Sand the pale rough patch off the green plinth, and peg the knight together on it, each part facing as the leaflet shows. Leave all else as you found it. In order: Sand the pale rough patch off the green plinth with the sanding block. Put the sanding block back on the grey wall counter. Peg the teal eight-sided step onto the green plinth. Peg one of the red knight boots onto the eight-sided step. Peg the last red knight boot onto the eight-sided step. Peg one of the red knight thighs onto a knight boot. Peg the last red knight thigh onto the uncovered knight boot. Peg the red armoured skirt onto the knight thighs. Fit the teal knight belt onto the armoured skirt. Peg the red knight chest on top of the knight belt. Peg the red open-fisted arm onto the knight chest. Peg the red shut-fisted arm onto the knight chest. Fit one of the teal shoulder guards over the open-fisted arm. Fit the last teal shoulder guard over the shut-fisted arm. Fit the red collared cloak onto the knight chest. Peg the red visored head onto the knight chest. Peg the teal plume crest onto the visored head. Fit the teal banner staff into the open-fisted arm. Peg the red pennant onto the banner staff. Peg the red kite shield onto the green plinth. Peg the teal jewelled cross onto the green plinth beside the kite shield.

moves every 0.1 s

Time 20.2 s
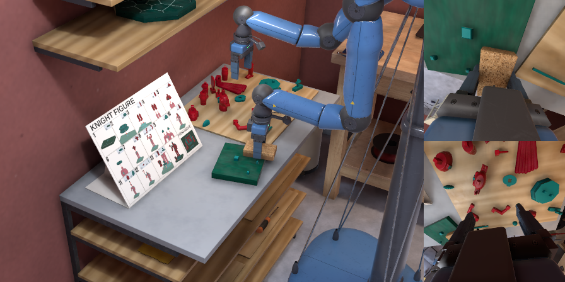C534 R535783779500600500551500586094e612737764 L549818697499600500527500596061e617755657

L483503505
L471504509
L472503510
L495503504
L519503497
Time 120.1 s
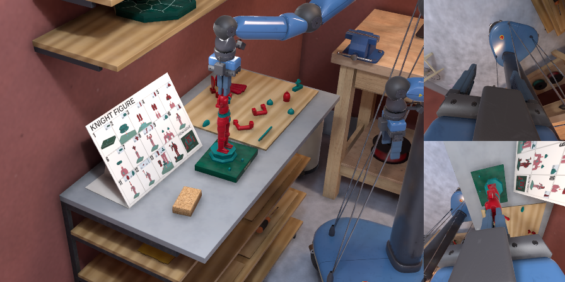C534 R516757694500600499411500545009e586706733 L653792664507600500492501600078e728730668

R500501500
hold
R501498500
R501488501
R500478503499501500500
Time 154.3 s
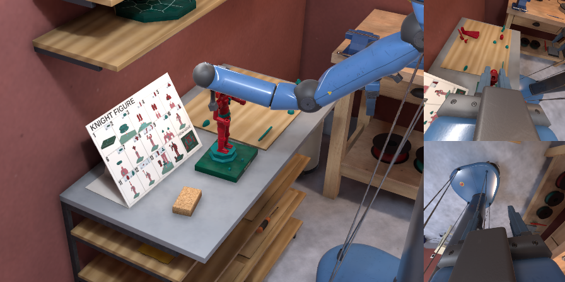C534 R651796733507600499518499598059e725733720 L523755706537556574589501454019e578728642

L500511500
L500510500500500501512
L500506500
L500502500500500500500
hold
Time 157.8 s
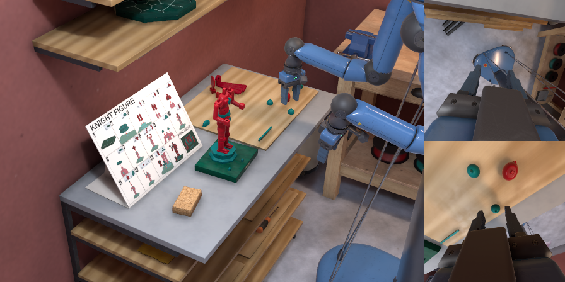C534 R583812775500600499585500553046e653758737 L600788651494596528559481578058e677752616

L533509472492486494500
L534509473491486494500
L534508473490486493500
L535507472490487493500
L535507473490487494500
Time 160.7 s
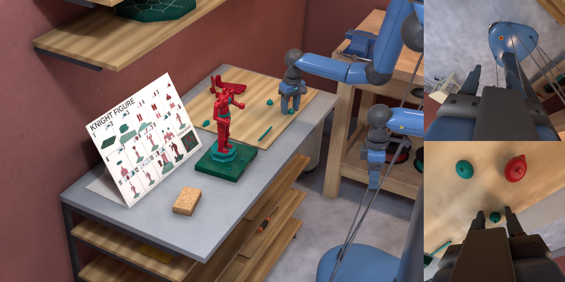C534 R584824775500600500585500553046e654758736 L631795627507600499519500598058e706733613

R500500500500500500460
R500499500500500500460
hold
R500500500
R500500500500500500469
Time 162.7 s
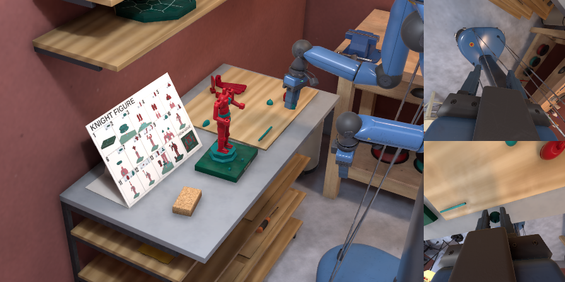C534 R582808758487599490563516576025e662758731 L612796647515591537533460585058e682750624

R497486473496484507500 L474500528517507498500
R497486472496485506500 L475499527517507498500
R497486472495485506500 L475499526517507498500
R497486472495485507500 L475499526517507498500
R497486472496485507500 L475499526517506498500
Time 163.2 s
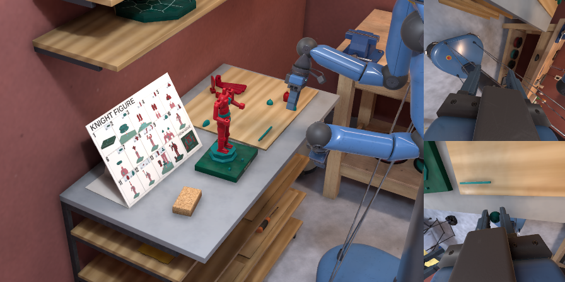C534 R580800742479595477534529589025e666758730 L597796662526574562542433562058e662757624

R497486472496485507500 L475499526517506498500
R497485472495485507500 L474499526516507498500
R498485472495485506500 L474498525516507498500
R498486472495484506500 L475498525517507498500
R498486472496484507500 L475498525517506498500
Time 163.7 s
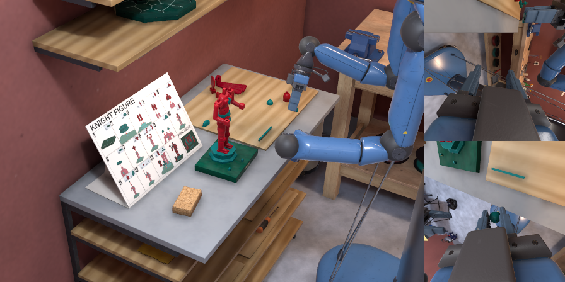C534 R578792726477590463503539592025e668758730 L583795677539549578544416531058e640758625

R498485472496485507500 L475498524516506498500
R498485472495485507500 L475498524516507498500
R498486473495485507500 L475499523516507498500
R498487476496487506500 L478499520514505498500
R499489480497489504500 L482499517512504499500
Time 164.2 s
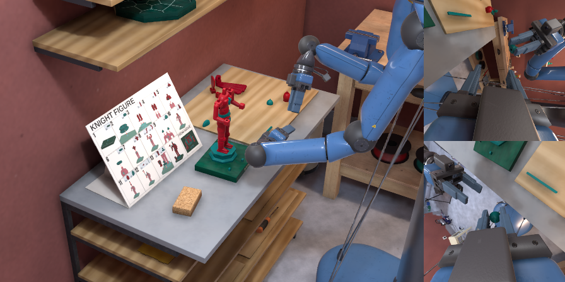C534 R577784711478583450472544585025e666758730 L569794690551522583543410498058e614753629

R500492486498492503500 L487499512508503499500
R500495491498495502500 L492499508505502499500
R501497495499497501500 L497500504
hold
L501500500500500500500
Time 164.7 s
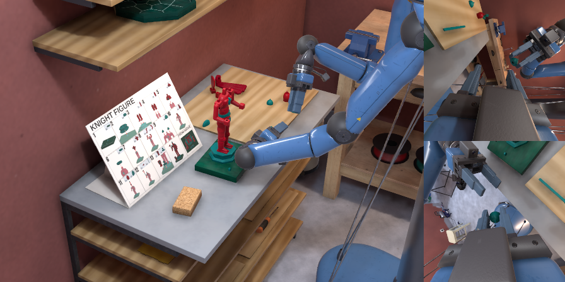C534 R577782706480582446462545581025e665758730 L565794694554514583541410488058e603749632

R500500500
hold
L500500499
L505500495497499501500
R499499499 L511501490493497501500
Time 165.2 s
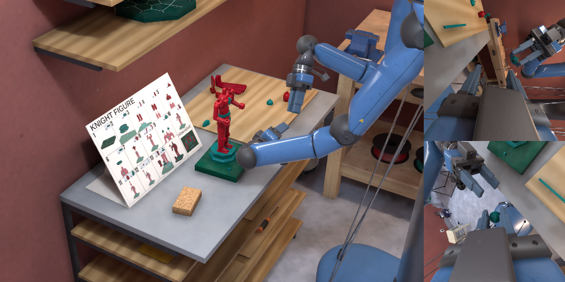C534 R577782706480582446463545581025e665758730 L567794693553517583542410492058e606750631

R494496495500498501500 L518501484489495501500
R487492489501495502500 L523501479486494502500
R477487482501492502500 L525501476484493502500
R468483477502489502500 L525501476484493502500
R463482475503488502500 L524501476484494502500
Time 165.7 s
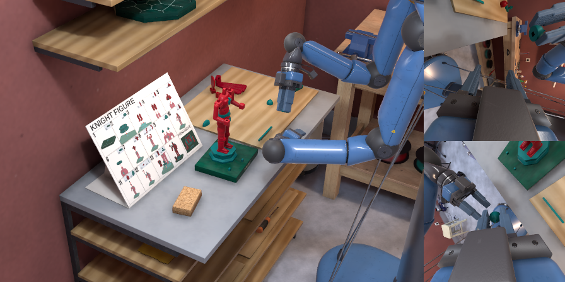C534 R565775698485583445450541576025e651758731 L580795680541543581544414523058e632758626

R462483476505489503500 L524502476484494502500
R463482477506490503500 L525502475484493502500
R463481478507490503500 L526501475483493502500
R462481479508489503500 L526500474483494502500
R461481481509490502500 L526501474484494502500
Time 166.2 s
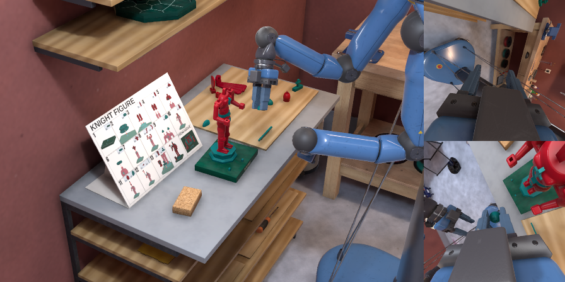C534 R543766685492589454433529568025e622749724 L594795666528569567543428555058e655758624

R460480484510490502500 L526501474484494502500
R460480487512490503500 L525501474484493502500
R462479491513490502500 L525501474484493502500
R466479496514491502500 L526500474483494502500
R470478500514491501500 L526500474483494502500
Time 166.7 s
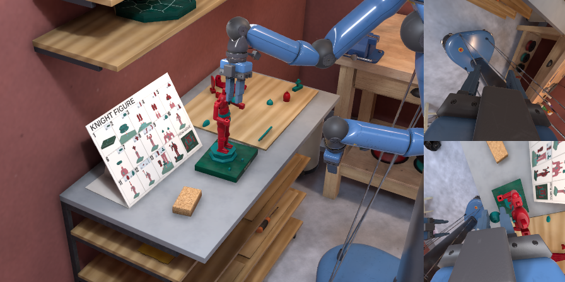C534 R522754680496597476420512559025e598729714 L608796651517588545536452580058e675753625

R474478504514491501500 L526500473483493502500
R476478507514491500500 L526499473483493502500
R479483509514492499500 L526499473484493502500
R486498507510494500500 L526499473484493502500
R493515504505497500500 L526499473483494502500
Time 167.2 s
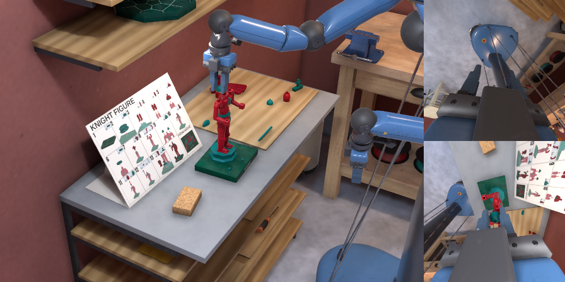C534 R512748683500600498412500548025e586710707 L622795636509598517525481595058e695743623

R497519502502499500500 L524499476485495501500
R499514501501500501500 L520499480488495501500
R500508500 L514499486491496501500
R500503500 L509499491494498501500
L504500495497499500500
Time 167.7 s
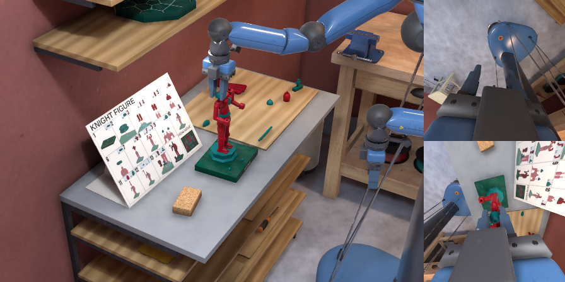C534 R511754684499600500412499547025e587711707 L631795627507600499519500598058e706734614

hold
L500500500500500500500
hold
hold
R499502500500500499500
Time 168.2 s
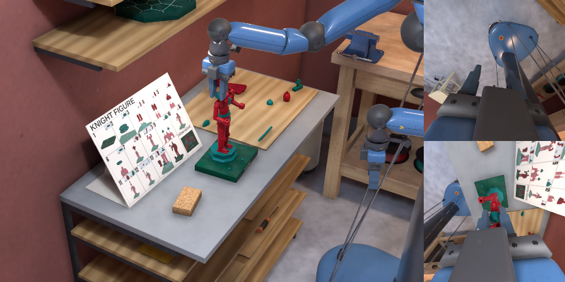C534 R511754684499600500412499547025e587711707 L631795627507600499518500598058e706733614

R498505499
R498505499
R499504500
R500503500
R501504500
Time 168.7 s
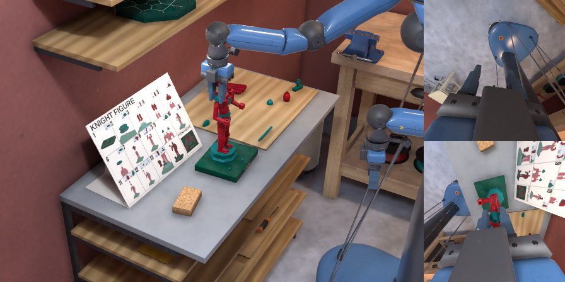C534 R510757683500600500412500547025e586710707 L631795627507600499518500598058e706733614

hold
R500500500
hold
hold
R500502500
R500504500499500500513
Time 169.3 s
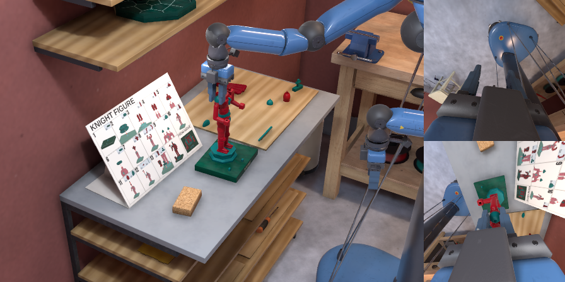C534 R510758683500600499412500547025e586710707 L631795627507600499518500598058e706733614

hold
R500501501
hold
R500499500
R499491499500500501500
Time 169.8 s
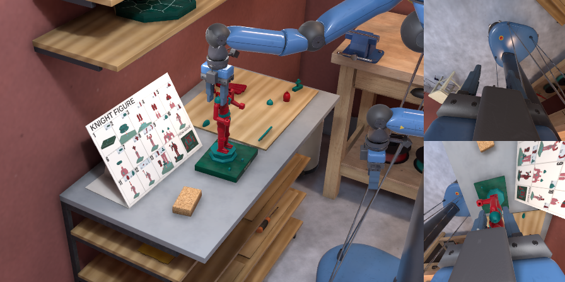C534 R510758683500600499412500547038e586710707 L631795627507600499518500598058e706733614

R497483498500499503500
R490481495499498508500
R483484493498497514500
R480487497497496517500
R479491505497495517503
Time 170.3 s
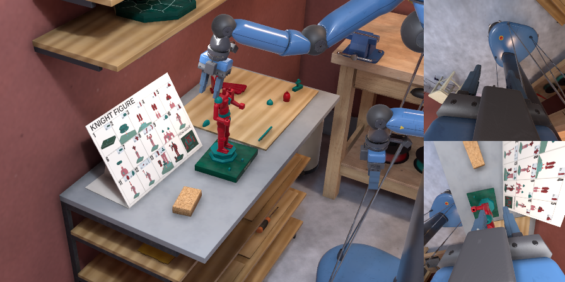C534 R502749682478597495411482543038e588713707 L631795627507600499518500598058e706733614

R479499521498495517500
R481507536499496515500
R491515544500501508500
R501521547502506501500
R508525547503507497500
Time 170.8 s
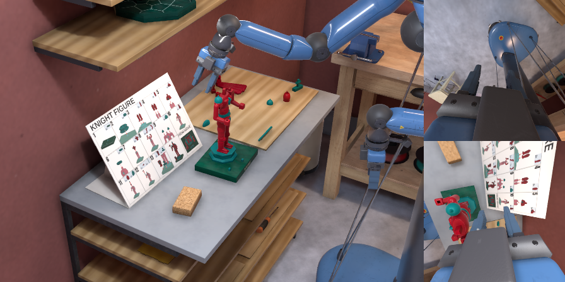C534 R497756703463593496416468543041e594725717 L631795627507600499518500598058e706733614

R511525546503507496500
R513524546502508496500
R514524546501509496503
R516524545500509496500
R518523545500509496500
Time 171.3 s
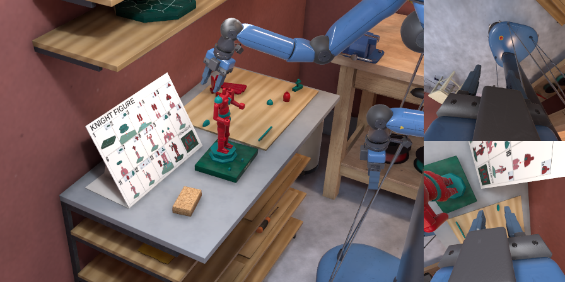C534 R505770729470595503421474556044e600733728 L631795627507600499518500598058e706733614

R520523544500509496500
R522523543500509496500
R524522542500509496500
R525522541499509495500
R527522540499509495500
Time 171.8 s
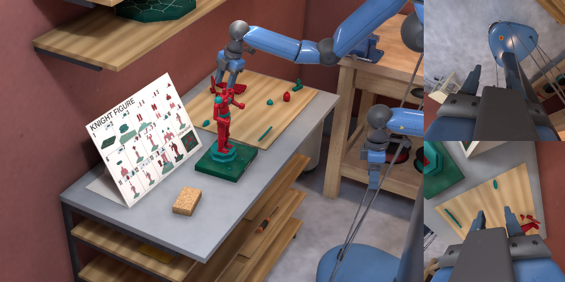C534 R518783753479598506430481569044e608739737 L631795627507600499518500598058e706733614

R530522539499509495500
R532521537499509496500
R533521536498510496500
R535521534498510495500
R536521532498510495500
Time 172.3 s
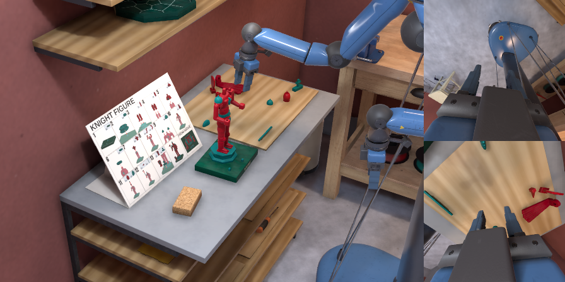C534 R537795773489599506443489582044e618745744 L631795627507600499518500598058e706733614

R538521530498510496500
R540520528498511496500
R542520526497511495500
R542519524497511495500
R537517520498509496500
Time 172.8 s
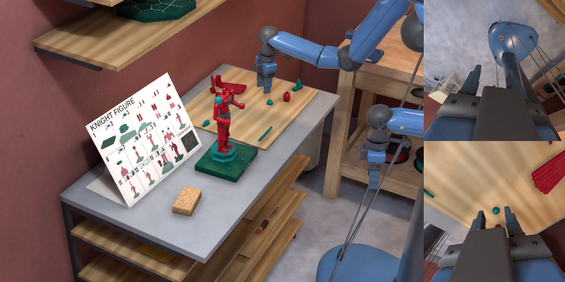C534 R560806788498600502461498592044e630750748 L631795627507600499518500598058e706733614

R530516515498507497500
R519515509499505498500
R509512504499503499500
R504507501
hold
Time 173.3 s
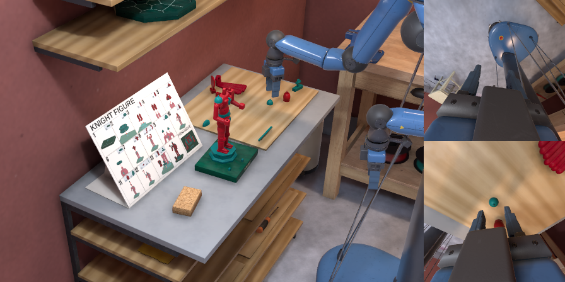C534 R567812791500600499467501594044e635752749 L631795627507600499518500598058e706733614

hold
hold
R499507500501500500500
R499515500
R500519499
R500519500
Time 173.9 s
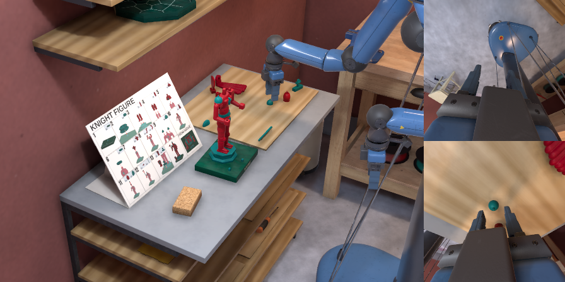C534 R567818791501600500467500594044e634752749 L631795627507600499518500598058e706733614

R500516500
R500511500
R500505500
R500501500
hold
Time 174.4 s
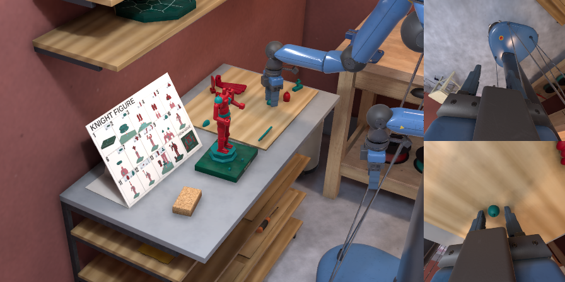C534 R567823791500600500467500594044e634752749 L631795627507600499518500598058e706733614

R500500500500500501460
R500500500500500500460
R500500500500500500460
hold
R500499500500500500471
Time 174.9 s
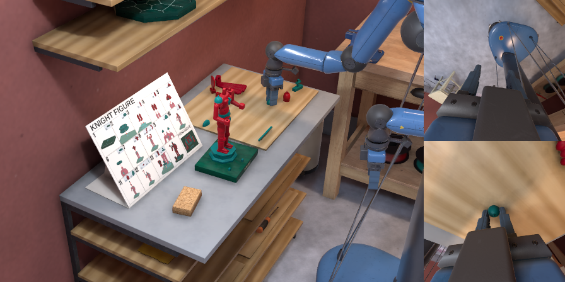C534 R567823791500600500467500594025e634752749 L631795627507600499518500598058e706733614

hold
hold
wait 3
R500489500
R500478496499499500500
R498472480493499501500
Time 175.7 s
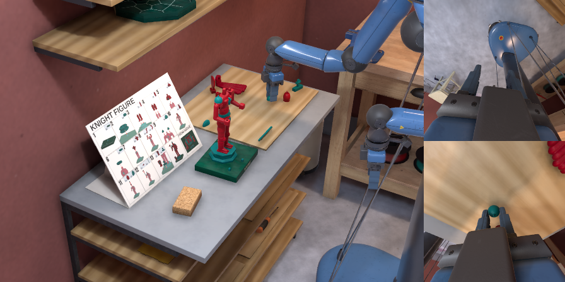C534 R567817789500600498466502594025e634752749 L631795627507600499518500598058e706733614

R495470462487498503500
R493470453484497504500
R492470449482497504500
R492470448481497503500
R493470449481497503500
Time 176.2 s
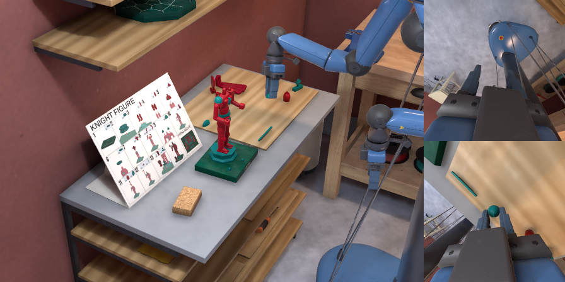C534 R563800763494594468461527588025e637753745 L631795627507600499518500598058e706733614

R493470449481498504500
R492470449481498504500
R492469448481497504500
R493468448481497504500
R493468449481497504500
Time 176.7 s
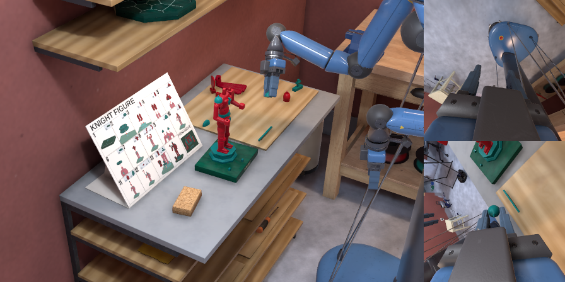C534 R559783734489577437453552572025e637754742 L631795627507600499518500598058e706733614

R493468449481497504500
R493468449481497504500
R493468450481498504500
R493467451481498504500
R493467450481497504500
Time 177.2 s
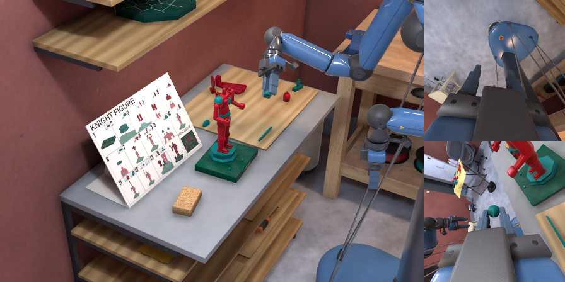C534 R555765707489550414445569548025e637754738 L631795627507600499518500598058e706733614

R493467450481497504500
R493466451481498503500
R492466452481498503500
R493466452481498504500
R493466452481498504500
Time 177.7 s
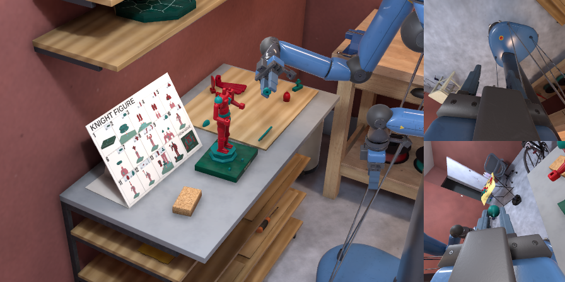C534 R551747680491517402438576519025e635754733 L631795627507600499518500598058e706733614

R493467453481498504500
R494471459484498503500
R495476466487498503500
R496482475490499502500
R497489484493500501500
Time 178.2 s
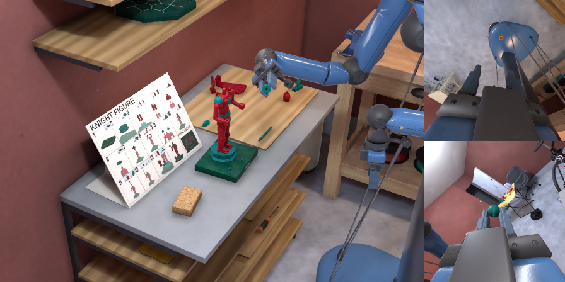C534 R549733661495492400434575497025e630752727 L631795627507600499518500598058e706733614

R498494493496500501500
hold
hold
hold
R498501501503500500500
R495503502507499502500
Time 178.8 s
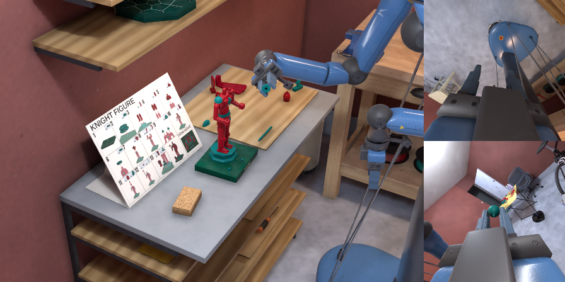C534 R548733660495491401433575497025e629752727 L631795627507600499518500598058e706733614

R492506504511498503500
R490508505514497504500
R488508506516496504500
R488508507516497504500
R488508507516497505500
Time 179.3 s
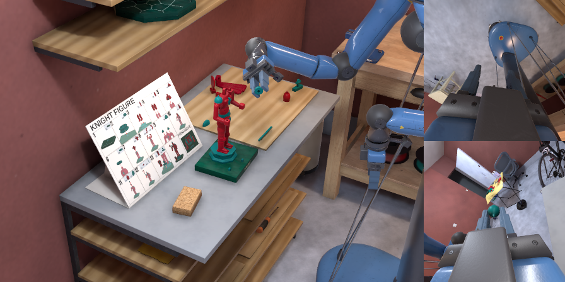C534 R543737663500517401428568511025e620747727 L631795627507600499518500598058e706733614

R488507507517497505500
R488507507517497504500
R488508508516497504500
R488508508516497505500
R487508508516497505500
